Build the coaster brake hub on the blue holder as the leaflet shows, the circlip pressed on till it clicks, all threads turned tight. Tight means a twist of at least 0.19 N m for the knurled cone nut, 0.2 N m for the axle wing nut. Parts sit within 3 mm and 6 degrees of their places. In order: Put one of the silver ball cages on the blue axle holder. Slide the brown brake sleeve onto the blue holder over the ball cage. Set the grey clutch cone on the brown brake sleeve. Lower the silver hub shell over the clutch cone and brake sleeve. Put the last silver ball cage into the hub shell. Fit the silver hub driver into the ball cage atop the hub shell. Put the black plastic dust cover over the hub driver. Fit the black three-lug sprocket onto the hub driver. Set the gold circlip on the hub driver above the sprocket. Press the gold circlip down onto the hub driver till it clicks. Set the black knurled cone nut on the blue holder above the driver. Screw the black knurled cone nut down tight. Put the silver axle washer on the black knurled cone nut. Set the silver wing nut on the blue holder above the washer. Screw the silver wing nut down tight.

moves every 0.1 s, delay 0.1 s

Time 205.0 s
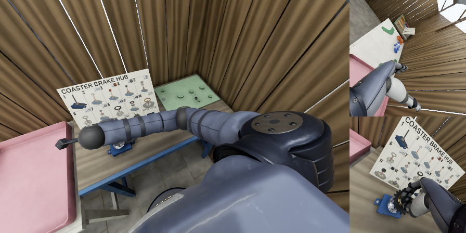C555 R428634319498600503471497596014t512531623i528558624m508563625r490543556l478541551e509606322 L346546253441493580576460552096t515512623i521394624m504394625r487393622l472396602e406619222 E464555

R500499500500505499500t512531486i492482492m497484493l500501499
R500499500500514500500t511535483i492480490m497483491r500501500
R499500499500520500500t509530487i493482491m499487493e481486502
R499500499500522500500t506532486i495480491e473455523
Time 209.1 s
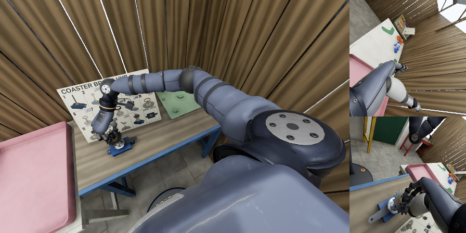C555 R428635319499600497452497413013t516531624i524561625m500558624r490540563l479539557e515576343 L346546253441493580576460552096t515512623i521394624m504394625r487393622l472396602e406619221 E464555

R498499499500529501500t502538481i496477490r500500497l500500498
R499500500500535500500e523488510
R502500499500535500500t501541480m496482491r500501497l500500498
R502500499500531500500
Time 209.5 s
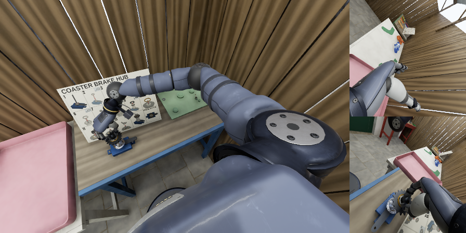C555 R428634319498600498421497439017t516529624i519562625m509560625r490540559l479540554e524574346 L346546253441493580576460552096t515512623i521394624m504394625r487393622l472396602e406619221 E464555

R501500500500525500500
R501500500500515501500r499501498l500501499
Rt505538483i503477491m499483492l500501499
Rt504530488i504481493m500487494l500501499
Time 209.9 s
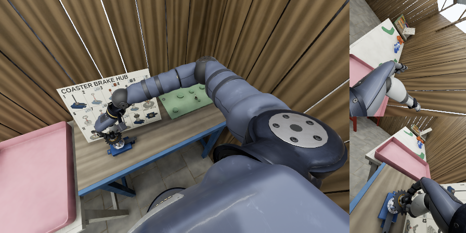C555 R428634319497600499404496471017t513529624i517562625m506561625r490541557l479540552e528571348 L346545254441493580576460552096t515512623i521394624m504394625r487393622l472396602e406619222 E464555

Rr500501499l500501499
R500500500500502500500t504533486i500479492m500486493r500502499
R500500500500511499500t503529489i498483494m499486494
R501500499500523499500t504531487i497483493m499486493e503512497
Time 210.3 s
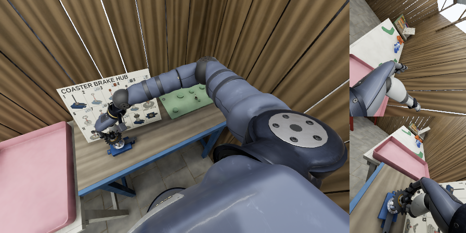C555 R428634319496600499404496473016t513530624i524561626m506561625r490543556l478541551e528571348 L346545253441493580576460552096t515512623i521394624m504394625r487393622l472396602e406619222 E464555

R501500499500534500500m500485493e505536489
R501500500500542500500t507535485i496482493m500483492e499546483
R501500501500539500500t509539482i496481492m499481491
R500500500501531500500t509540481i495479491m499479490
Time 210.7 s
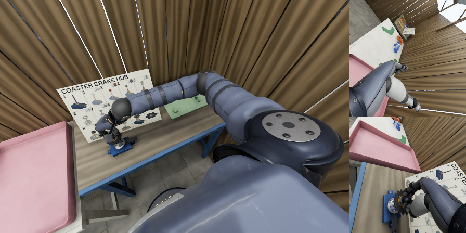C555 R428634319497600500402497520016t511530624i525560625m506562625r490543555l478542551e529583344 L346546253441493580576460552096t515512623i521394624m504394625r487393622l472396602e406619221 E464555

R500499500501518500500t509540480
Ri496477489m503484491
Rt508538482i499476489m504486492
Rt504531488i501479492m504490495
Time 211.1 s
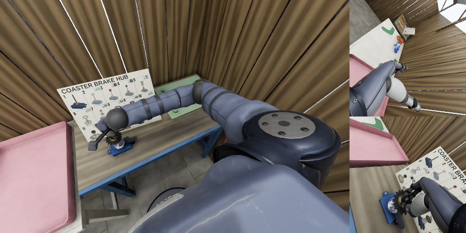C555 R428634319497600502412496548015t514530624i519563626m502558624r490543555l478542551e525589341 L346546254441493580576460552096t515512623i521394624m504394625r487393622l472396602e406619222 E464555

R499500498500501500500t503536483i503475490m501487493
R499500498500509500500t501533486i501477491m500489494
R499500497500520500500t503537483m499487493
R499500496500534500500t510538481i491478490m498485492e473513484
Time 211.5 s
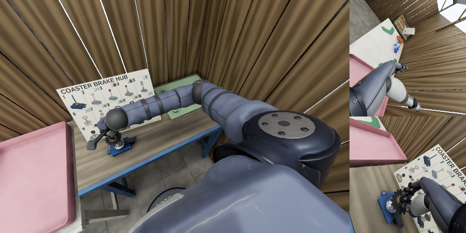C555 R428634320497600502416496554012t510532623i529560625m507558624r490543555l478542551e524589340 L346545253441493580576460552096t515512623i521394624m504394625r487393622l472396602e406619221 E464555

R499500497500544500500t514537482i495476489e464515478
R499499496500540500500t517535483i497475488
R498499496500531500500i495474488m501493496
R497499496500517499500
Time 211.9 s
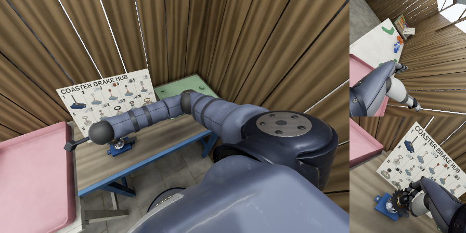C555 R428635319498600503457496590003t504539621i525561625m504551622r490543555l478542551e512595332 L346545253441493580576460552096t515512623i521394624m504394625r487393622l472396602e406619221 E464555

R496498495500505499500t514532483i497476490m501489494
hold
Ri495476490m500486493
R497499494499498500500i498478491m502486493
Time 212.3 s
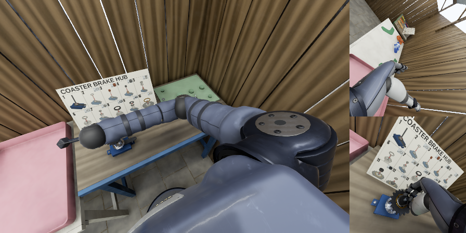C555 R429634320499600504472496596000t503542620i522559625m503552622r490543555l478542551e508597329 L346545253441493580576460552096t515512623i521394624m504394625r487393622l472396602e406619221 E464555

R496499493499487500500t514521490i498484493m502490494r500499502l500499501
R496499492499475500500t510499501i500500498m501505500r500499504l501498505e516491514
R497499492499480500500t509481505i502512500m500516502r500496507
R497499492499491500500t511477505i502513500m500516502r500498505l501499506
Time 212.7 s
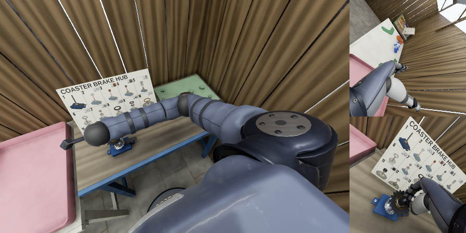C555 R428634320499600504456496590000t504544619i522558625m506554623r490542557l478540552e512595332 L346545253441493580576460552096t515512623i521394624m504394625r487393622l472396602e406619221 E464555

Rt510476504i501512500
R497500497500498500500t512485501i501505500r500500502l500500503
R500501500500489500500t503497500i500501500r500500502
R502501501500477500500t500503500r500500502
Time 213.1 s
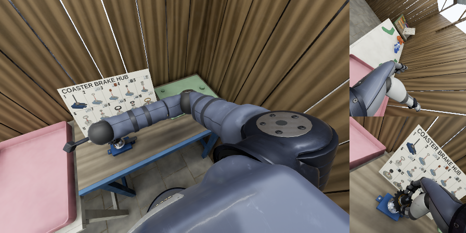C555 R428634319498600503449496586037t515519624i524572625m506570625r490540563l479539558e514595334 L346546254441493580576460552096t515512623i521394624m504394625r487393622l472396602e407619222 E464555

R502500502500463500500r500500502
R501500500499451500500r500500502e534477523
R501500499499449500500 L500500500
R500500499499451500500e519469518 L499500499
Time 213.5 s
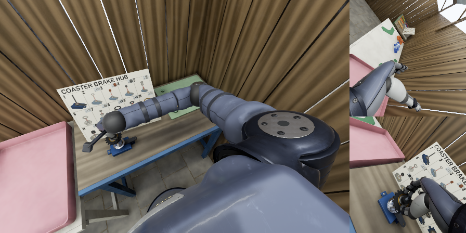C555 R428635319498600502412497548034t516522624i524571625m506570625r490540566l478539559e524588340 L346546253441493580576460552096t515512623i521394624m504394625r487393622l472396602e406619221 E464555

R499499500499456500500
R499499501499461501500
R500499501499464501500
R500499501499465501500
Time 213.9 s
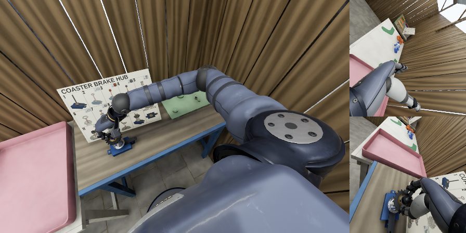C555 R428635318498600500401498483034t515522624i524571625m506570625r490540566l479539559e529577346 L346546253441493580576460552096t515512623i521394624m504394625r487393622l472396602e406619222 E464555

R500500500499465501500
R499499500500465500500
R499499500500465500500t500504500i500496500m500496500e478514490
R500500499500468500500
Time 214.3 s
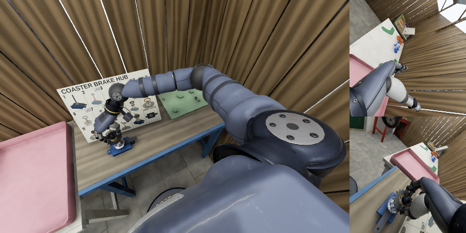C555 R428634319498600498424497436033t515522624i524571625m506570625r490540566l479539559e523576345 L346546253441493580576460552096t515512623i521394624m504394625r487393622l472396602e406619221 E464555

R500501499500474500500i500496500m500496500 L500500500
R500500500500486500500t499504500i500496500m500496500
Ri500496500m500496500
Rt499499500i500496500m500496500
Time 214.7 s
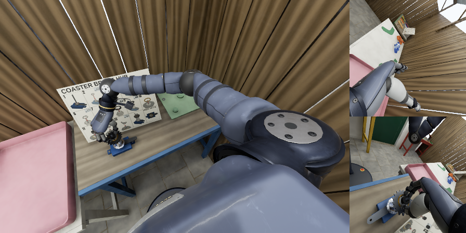C555 R428634318498600497452496412025t515526624i524566625m506565625r490540566l479539559e516579342 L346545253441493580576460552096t515512623i521394624m504394625r487393622l472396602e406619222 E464555

Rt500498500i500496500m500496500
Ri500496500m500501500
Ri500496500
Rt500504500i500499500m500498500
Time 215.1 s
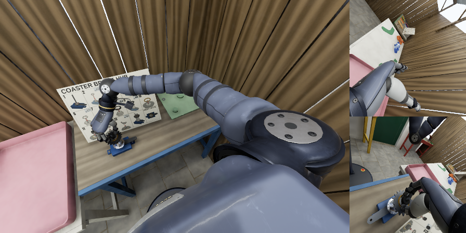C555 R428634318498600497452496412022t515525624i524562625m506562625r490540566l479539559e515579342 L346545253441493580576460552096t515512623i521394624m504394625r487393622l472396602e406619222 E464555

R501500501500503500500t502519495i499493497m500490497r500500498l500500499
R500500501500513500500t502525492i498490496m500488495r500500497l501500497
R500500500500524500500t502522493i498489496
R500500500500532500500t503525491i498487495m499487494r500500497
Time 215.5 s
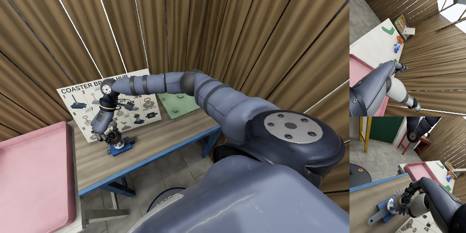C555 R428634319498600497445497417018t515529624i524561625m506561625r490540564l479539558e518579343 L346545253441493580576460552096t515512623i521394624m504394625r487393622l472396602e406619222 E464555

R500500501500537500500t504527489i497486494m499486493r500500497l501500498
R500500501500536500500l500500498e520489508
R500500500500531501500t505529488i497485494m499485492r500500497l500500498
R500499500500520501500t505531487i497484493m499484492l500500498
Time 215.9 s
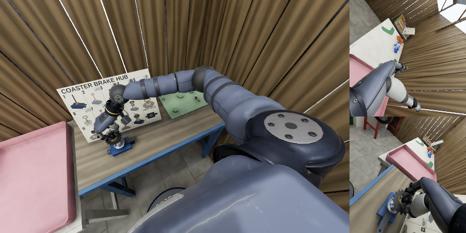C555 R428634319497600499411497455017t514529624i524561625m507561625r490540561l479540555e527577346 L346545253441493580576460552096t515512623i521394624m504394625r487393622l472396602e406619222 E464555

Rt505533486i497483493m499483492r500501497l500501498
R500499500500502500500t504529489i497485494m499485493l500501498
Rt504527490i498486495m498486494r500501498l500501498
Rm498486493r500501498
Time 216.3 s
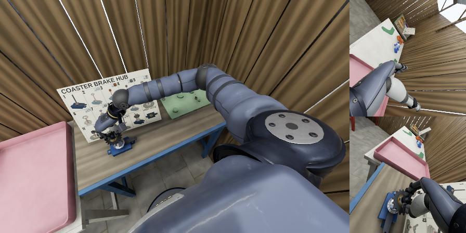C555 R428634319496600499404496472017t514529624i523561625m507561625r490540558l479540553e529576346 L346546253441493580576460552096t515512623i521394624m504394625r487393622l472396602e406619222 E464555

Rl500501499
hold
Rr499502499
R500499501
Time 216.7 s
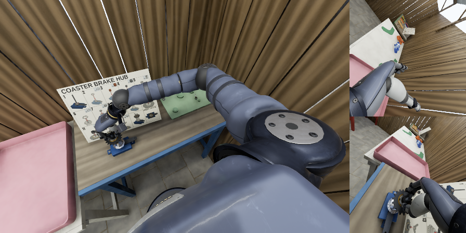C555 R428634319497600499404496472017t515529624i524561625m505561625r490542556l478542551e529576346 L346546253441493580576460552096t515512623i521394624m504394625r487393622l472396602e406619222 E464555

hold
hold
R500499501500511500500t505533486i497483493m500484492
R501499500500523500500t505536483i497481492m500482491
R500499499500534500500t505538482i496480491m500481490e504532488
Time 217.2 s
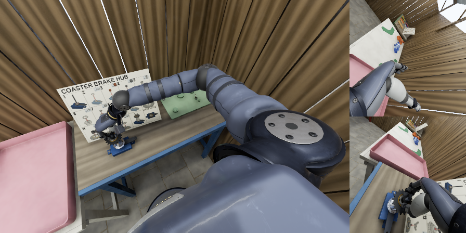C555 R428634319497600500402497483016t515530624i524561625m506561625r490543556l478542551e529577346 L346546253441493580576460552096t515512623i521394624m504394625r487393622l472396602e406619222 E464555

R500499500500542500500e498547479
R501499500500540500500
R501499499500531500500
R501499499501518500500t508538482m494479489
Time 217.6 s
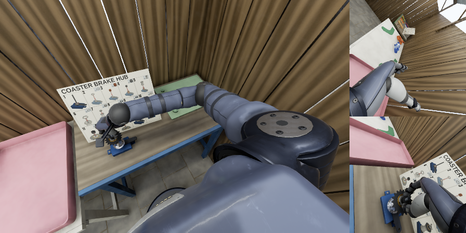C555 R428634319497600501408497538017t513529624i523561625m511562625r490543556l478542551e528591340 L346546253441493580576460552096t515512623i521394624m504394625r487393622l472396602e406619222 E464555

R501499500501507500500
hold
Rt505539481i499479491m503486492
R500499500500499500500t502533485i499480492m504491495
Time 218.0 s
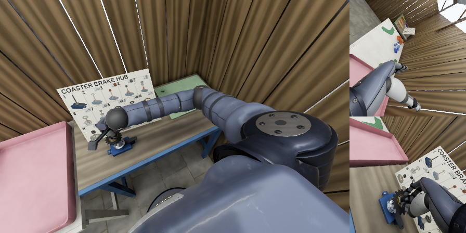C555 R428634319497600502412497548014t518530624i522562625m501555622r490543556l478542551e526594338 L346546253441493580576460552096t515512623i521394624m504394625r487393622l472396602e406619222 E464555

R499499499500489500500t499514496i498491498m501497499
R499499497500476500500t499499500i497500500m497499500
R499499498499480500500t499498500i496502500m497501500
R500500499499491500500t499497499i498502499m499502499
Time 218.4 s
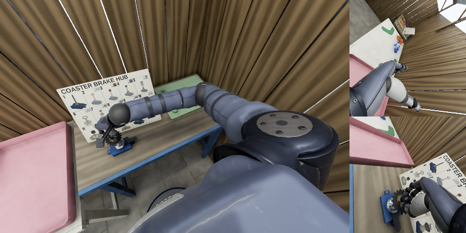C555 R428634319497600502404497529017t519528624i523564626m502557624r490543556l478542551e528591340 L346546253441493580576460552096t515512623i521394624m504394625r487393622l472396602e406619221 E464555

R500500499500488500500t499497500i499503500m499504500
R500500499500478500500t498494500i500507500m500510501r500499504l500499503e505485509
R501500500500470500500t498496501i501506500m502512502e503476512
R501500501500465500500i501503500m504509501r500498507l501498506
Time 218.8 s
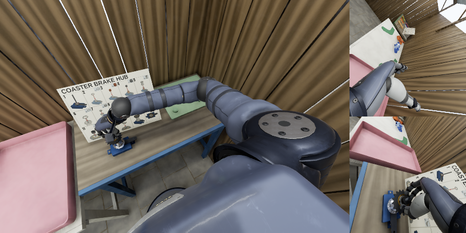C555 R428634319497600501400497503028t517523624i522569625m501564624r490542558l478541552e530587342 L346545253441493580576460552096t515512623i521394624m504394625r487393622l472396602e406619222 E464555

R500500501499463500500t499500500m503504501
R500500500499462500500t499501500i501500500m503501500r500501503l500500503
R499499500499462500500r500500502l500500502
R500499500500462500500t499502500i501499500m502499500r500499503l500500502
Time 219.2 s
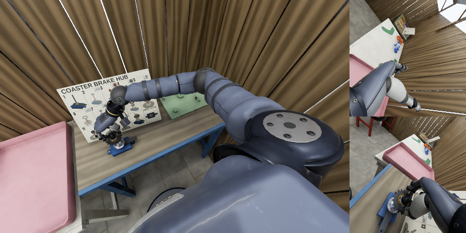C555 R428634319498600499414497449033t516522624i523571625m505571625r490541563l478540557e528580345 L346546253441493580576460552096t515512623i521394624m504394625r487393622l472396602e406619222 E464555

R500499499500464501500t500505500i500496500m501496500l501499502
R500500499499468500500t500505500
R500500500500479500500t500504500i500495500m500496500
R500499500500491500500t500504500i500495500m500496500
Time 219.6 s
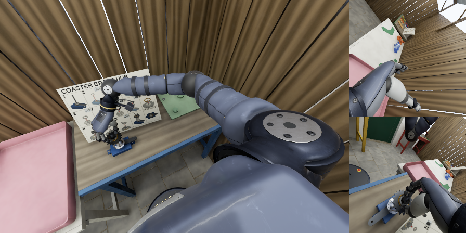C555 R428634319498600497449496414026t515526624i523567625m506567625r490540566l479539560e517581342 L346546253441493580576460552096t515512623i521394624m504394625r487393622l472396602e406619222 E464555

R500500500500498500500t500499500i500495500m500496500
R500500500i500495500m500496500
Ri500499500m500496501
Ri500501500m500498500
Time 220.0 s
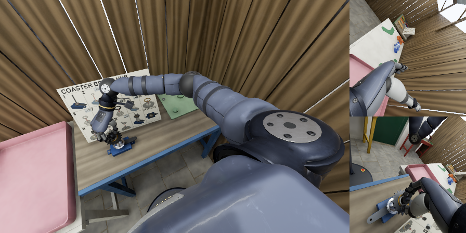C555 R428634319498600497452496412022t515526625i524562626m506563625r490540566l479539560e515581341 L346545253441493580576460552096t515512623i521394624m504394625r487393622l472396602e406619222 E464555

Rt501513497i499494498m500496498r500500499l500500499
Rt502529490i498486495m499489494r500500497l500500498
R501500501500508500500t503531488i498484494m499487493l501500497
R501500500500519500500t503530488i497484494m499486493r500500497
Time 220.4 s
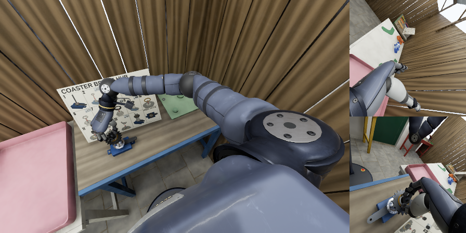C555 R428634319498600497451496413017t515529624i524561625m506561625r490540564l479539558e515581341 L346546253441493580576460552096t515512623i521394624m504394625r487393622l472396602e406619222 E464555

R500500500500529500500t503530488i497483494r500500497l501501497e524496509
R500500500500537500500t504531488m500485493r500500497
R501500500500538500500t504532487r500500497l500500498e524501505
R500500500500533500500t504535485i496481492m499484492r500501497l500500498e518509500
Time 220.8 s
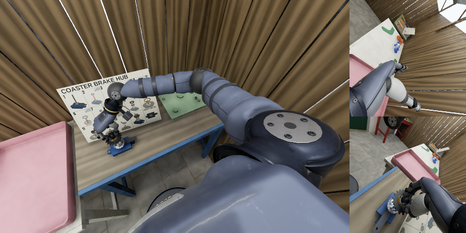C555 R428634319497600498417497445016t515530624i525561625m506561625r490540561l479540555e524579345 L346545253441493580576460552096t515512623i521394624m504394625r487393622l472396602e406619222 E464555

R500500500500525500500t505538482i495479491m498481490l500500498
R500500500500513501500t506540481r500501498l500501498
R500500501500504500500i496478490r500501498l500501498
hold
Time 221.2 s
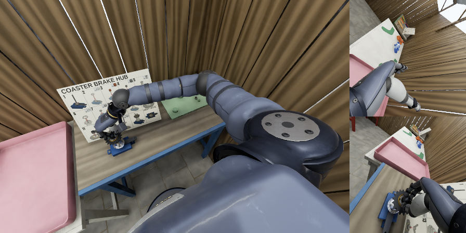C555 R428634319496600499404496472015t516530624i521562625m501559624r490541558l479540553e530582345 L346545253441493580576460552096t515512623i521394624m504394625r487393622l472396602e406619222 E464555

R499500501500500500500t502538481i500475490m504485492r500501499l500501499
R500499501500496500500t498526490i504482494m503489495
R500499499500484500500t496506499i503495499m500499500
R500500498500477500500t495498500i500500499m498502500r500499501l500499501
